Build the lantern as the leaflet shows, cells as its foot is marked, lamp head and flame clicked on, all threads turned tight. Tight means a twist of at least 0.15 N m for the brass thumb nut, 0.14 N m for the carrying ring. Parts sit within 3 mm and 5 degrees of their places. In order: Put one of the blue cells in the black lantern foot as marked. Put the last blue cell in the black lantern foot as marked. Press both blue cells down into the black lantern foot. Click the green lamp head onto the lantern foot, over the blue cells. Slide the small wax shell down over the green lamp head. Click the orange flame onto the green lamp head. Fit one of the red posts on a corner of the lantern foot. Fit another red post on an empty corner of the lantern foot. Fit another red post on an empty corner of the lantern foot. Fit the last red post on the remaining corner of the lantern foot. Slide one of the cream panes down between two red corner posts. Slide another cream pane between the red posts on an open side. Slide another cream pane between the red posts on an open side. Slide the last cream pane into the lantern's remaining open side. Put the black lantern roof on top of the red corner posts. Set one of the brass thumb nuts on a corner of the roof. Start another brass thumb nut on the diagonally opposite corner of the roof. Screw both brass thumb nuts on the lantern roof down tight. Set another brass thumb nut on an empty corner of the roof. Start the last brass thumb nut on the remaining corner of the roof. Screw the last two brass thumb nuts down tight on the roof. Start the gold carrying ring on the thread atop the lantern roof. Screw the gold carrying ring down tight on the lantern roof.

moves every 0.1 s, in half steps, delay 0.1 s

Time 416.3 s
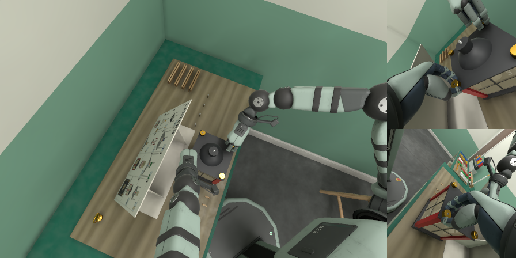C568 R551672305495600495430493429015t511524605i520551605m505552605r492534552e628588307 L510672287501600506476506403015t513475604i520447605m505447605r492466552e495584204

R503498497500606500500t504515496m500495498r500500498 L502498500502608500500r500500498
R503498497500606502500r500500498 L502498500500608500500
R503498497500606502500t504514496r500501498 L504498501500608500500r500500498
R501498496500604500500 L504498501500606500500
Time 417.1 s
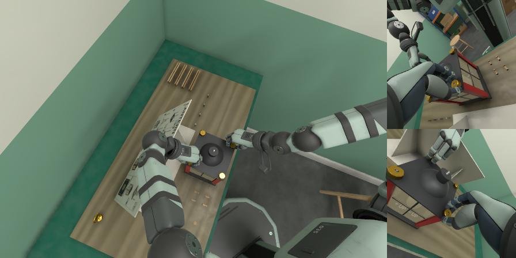C568 R551672305494600504424493565014t512526604i520553605m505553605r492535548e618577295 L510672288506600498402506519015t513474604i520447605m506447605r492466548e504596234

R501498496502590500500 L504498499500590500500
R501498496502580500500 L505498497500578500500i499506498r500499499
R500498498500560500500 L507498497500556502500
R502498498500538500500 L505498497500534502500
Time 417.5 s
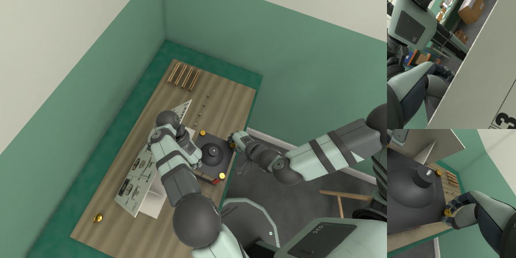C568 R551672305498600508474492596014t513526604i520553605m505552605r492536547e601579282 L510672288504600495430507571015t513474604i520447605m506447605r492465548e512601245

Rt502513496m500495498r500501499 L504498499500516500500
R503498497500504500500
hold
hold
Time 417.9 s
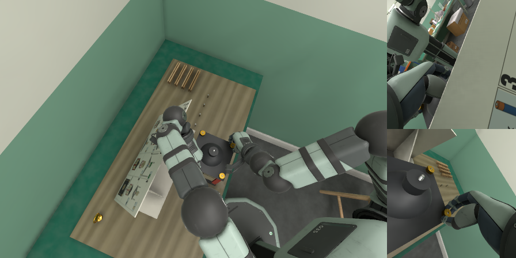C568 R551672305499600508486492599014t513526604i520553605m505552605r492536547e599579281 L510672288504600495438507578015t513474604i520447605m506447605r492464547e514602246

L505498497500500502500
Rt501511497i499492498m500495498 Lt499490497i499505498m500504498r500499500
R502498498500498500500t500505499i500497499m500498499 L505498497500498500500t500496499i500502499m500502499
R502498498500492500500t500499500i500501500m500501500 L503498497500492500500t500501500i500499500m500499500r500501500
R502496498500476502500 L503498497500474500500r500501500
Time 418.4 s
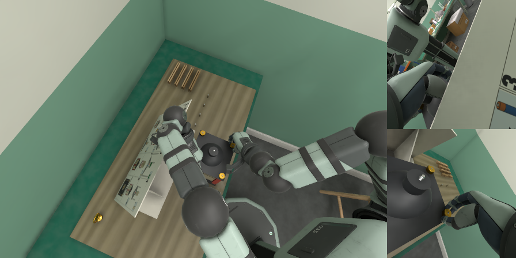C568 R551672305499600508484492598015t513525605i520553605m504553605r492537547e599579281 L510672288503600494437506578016t513475605i520447605m506447605r492464547e513602246

R502496498500456502500t500499500m500501500 L502496498500454500500i500499500m500499500
R504498499500428500500t500499500i500501500m500501500 L502496498500430500500t500500499i500499500m500499500
R504498499500406500500t500498500i500502500m500502500 L503498497500408500500t500502500i500497500m500497500
R504498501500400500500t500496500i500504500m500503500e608494567 L503498497500400500500t500503500i500497500m500497500
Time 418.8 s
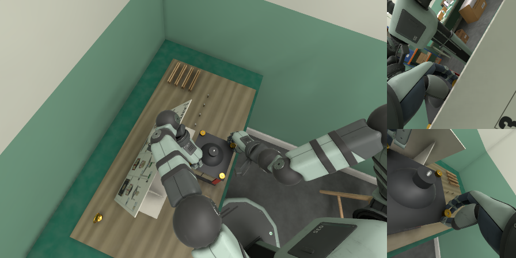C568 R551672305496600506448493585019t513523605i520555606m504555605r492537547e613576291 L510671288505600496412506548019t513477604i520445605m506445605r492465547e506598237

R504498501500400500500t500497500i500503500e596496548 L503496497500400500500
R502496498500398500500r500499503 L501496496500400500500r500501502
R502498498500396500500r500498505 L501498496502398500500r500501503e460474411
R502500502500394500500m501500500r500498506 L502500498502396500500r500501505
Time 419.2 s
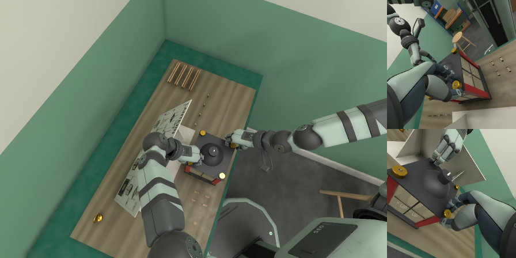C568 R551671304494600502405493529025t513520605i520558606m504558605r492536548e631579302 L510671287506600501403506477024t513479605i520442605m506442605r492465548e497590220

R502500502500390502500r500498505 L502498500502392500500r500501505
R502498500500386502500r500499504 L500498500500390500500r500500505
R502498500500386500500 L500498498500388500500r500500503
R500498500500388500500 L502500498500388500500r500500502
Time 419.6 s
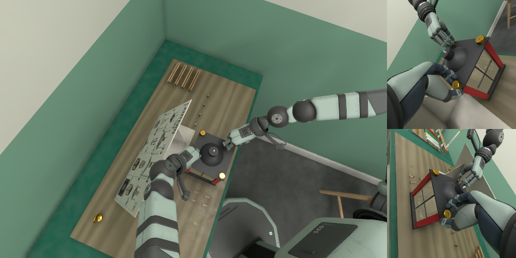C568 R551671305493600497412493453025t513520605i520558606m505558605r492533554e630587307 L510672287503600505448506415025t513480605i520442605m506442605r492466554e495585205

R502500498500390500500 L502498498502390500500
R502500498500394498500m500501500 L502498500502394502500e544462543
R502500498500402498500 L502498500502402502500
R502500498500408498500 L504498501502408500500
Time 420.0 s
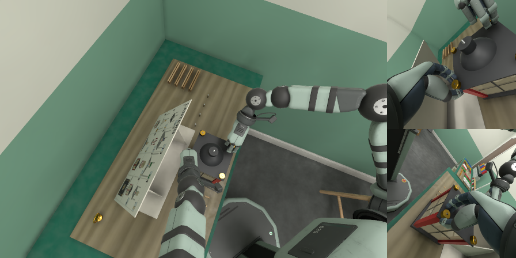C568 R551671305498600494470494405025t513520605i520558606m505558605r492534555e613594305 L510672287498600506522506403025t513480605i520442605m506442605r492466555e503577211

R505498497500412500500 L504498501500412500500
R505498497500416500500 L504498501500414500500
R503498497500432498500 L504496501502428500500t502499500
R502498498500452498500 L505496503502450500500t504498500e546508551
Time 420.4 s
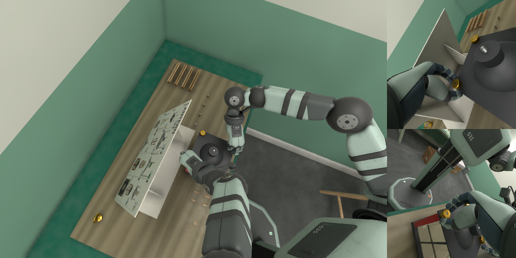C568 R551671305502600494532494405026t513520605i520558606m505559605r492534555e599602299 L510672287494600505574508434026t510481605i520442605m506442605r492466555e522573229

R502498498500474500500 L502500498500470500500t502499500
R502500498500490500500
R503500497
L502498498
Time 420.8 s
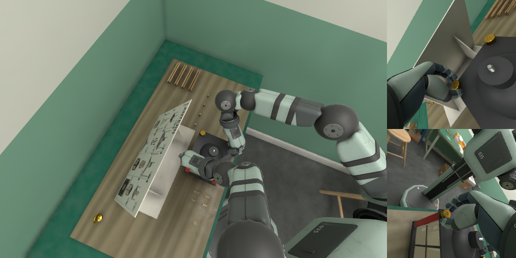C568 R551671305503600494547494412026t513520605i520558606m505559605r492534555e597603298 L510672287493600504585508448025t513480605i520442605m506442605r492466555e525573232

Rt500501500i500498500m500499500 Lt500499500m500501500
R502500498500502500500t500505500i500495500m500495500 L502500498500502500500t499495500i500503500m500504500
R500500498500504500500i500494500 L500500498500504500500i500504500m500505500
R500500498500510500500t500505500i500494500m500495500 L501500496500510500500t500495500i500504500m500505500
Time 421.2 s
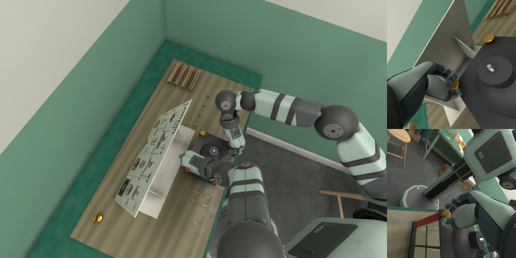C568 R551672305503600494546493412019t513523605i520554606m505555605r492534555e597603298 L510672287493600504585508447019t513477605i520444605m506445605r492466555e524573232

R502500498500518500500t500499500i500494500m500495500 L501500496500518500500t500500499i499504500m500505500
R502500498500538500500i499499500m500494500 L501500496500538500500i499504501m499500500
R502500498500560500500t500506499i499496499m500498499 L500500498500560500500t500495499i499502500m500502499
R502500498500578500500t501512497i499495498m500497498r500500499 L502500498500576500500t500489498i499503499m500504498r500500498e419510422
